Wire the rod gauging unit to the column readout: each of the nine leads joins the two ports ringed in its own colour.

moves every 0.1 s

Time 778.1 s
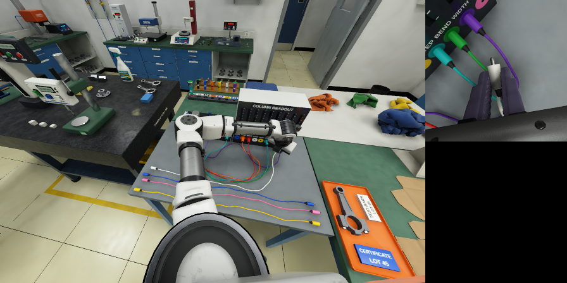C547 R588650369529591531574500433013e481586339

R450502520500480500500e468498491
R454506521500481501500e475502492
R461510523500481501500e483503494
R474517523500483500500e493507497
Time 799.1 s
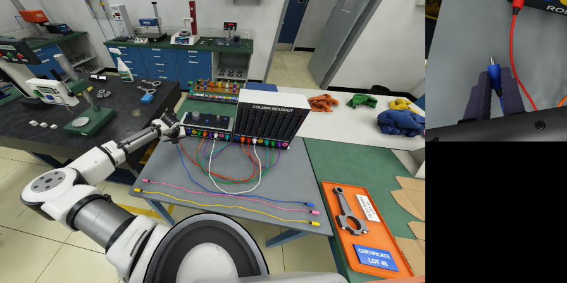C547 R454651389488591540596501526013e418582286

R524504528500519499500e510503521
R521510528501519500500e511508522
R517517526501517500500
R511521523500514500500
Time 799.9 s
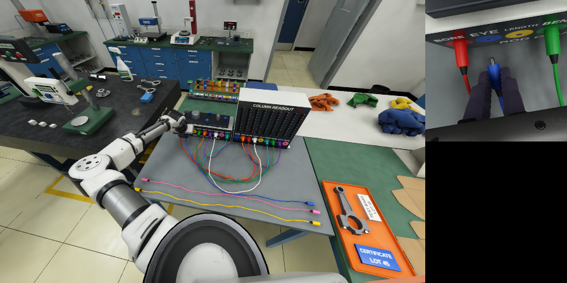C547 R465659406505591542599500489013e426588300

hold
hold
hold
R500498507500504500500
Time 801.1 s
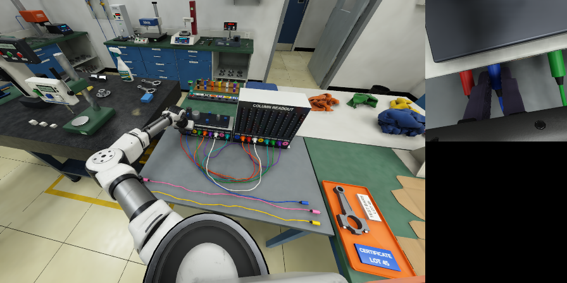C547 R466659414508592539598500480013e431590307

R500499500e496497495
R500499499e497496497
R500499499
hold
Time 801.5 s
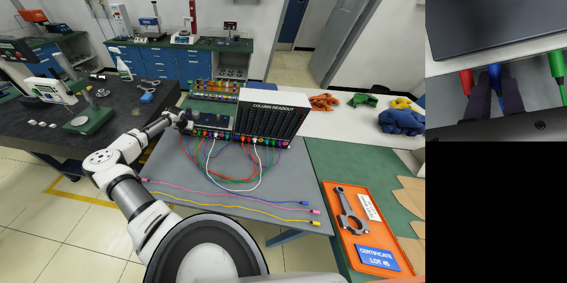C547 R466659413508591541598500480013e430589305

hold
R500499499500500500510
hold
hold
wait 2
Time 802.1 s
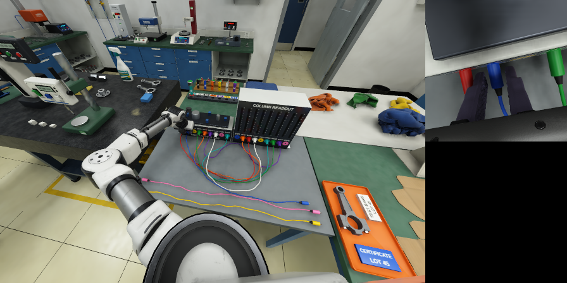C547 R466658413508591541598500480023e430589305

hold
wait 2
R499492494500502500500
R499482487500505500500
R504472477500509500500
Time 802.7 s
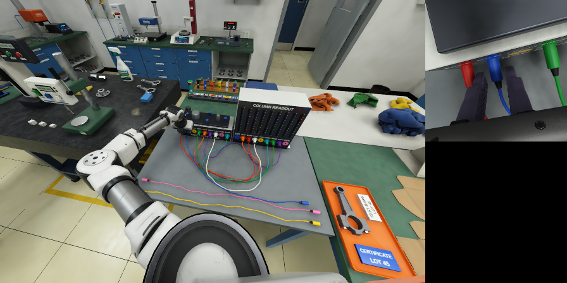C547 R466655411509591541597500477023e428587303

R512468468500512500500
R526476464500512500500e487485480
R539489464500512500500e491489485
R546498466500512500500e496493493
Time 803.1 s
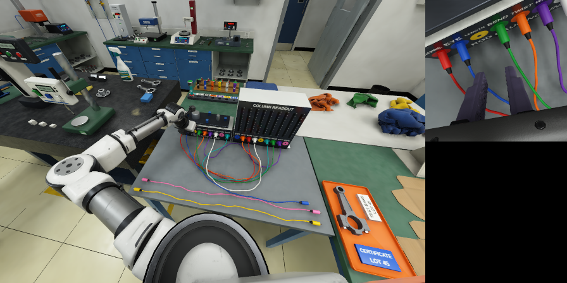C547 R476645396516591539592501461023e422582294

R548500467499511499500
R548500467499510499500
R547501467500511500500
R547501467500511500500e503498506
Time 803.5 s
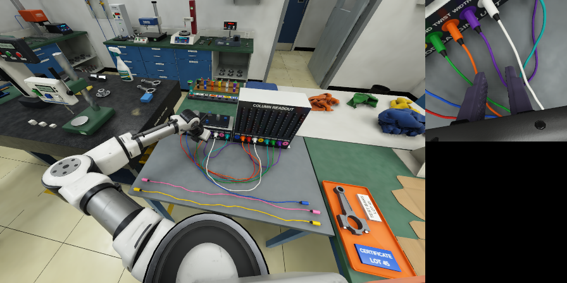C547 R496645382522591536584501446023e422582294

R548501467499511499500e505497509
R548501467499511499500e506499512
R547501467500511500500e509501515
R547501467500510500500e510500517
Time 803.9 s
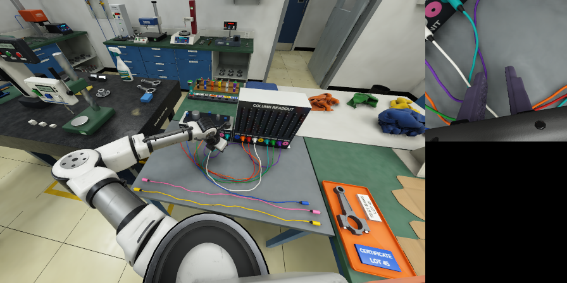C547 R516646367528591532575500434023e425581299

R547501467500510500500
R547501467500511500500
R547501467500511500500
R548500467499511499500e523504527
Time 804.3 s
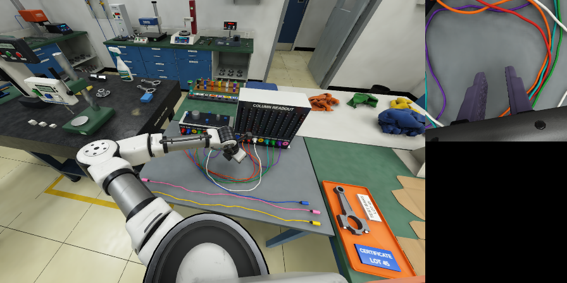C547 R537646353532591527563501423023e432582308

R548500467499511499500e527502529
R547501467500511500500e530503530
R546501467500510500500e534505530
R547500467500510500500e540504531
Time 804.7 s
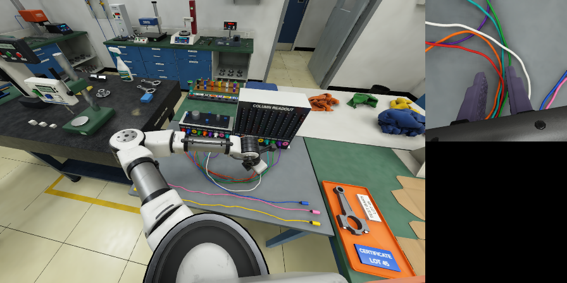C547 R557647338536591521550500414023e445584321

R547501467500511500500e543505529
R547501467500511500500e546505528
R546500467500511499500e548504524
R546501466500511499500e551507521
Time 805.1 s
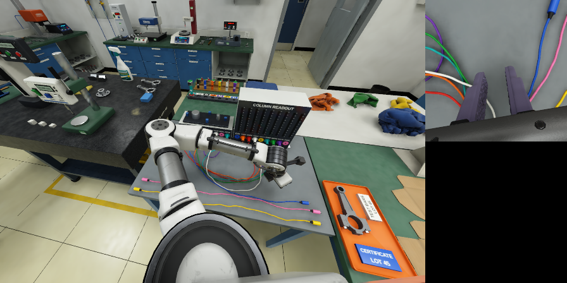C547 R577646324539591515536500407023e465585333

R547501468500511500500e554504519
R547509469500512500500e554509515
R545515474500513500500e550512510
R536524483500513500500e538514505
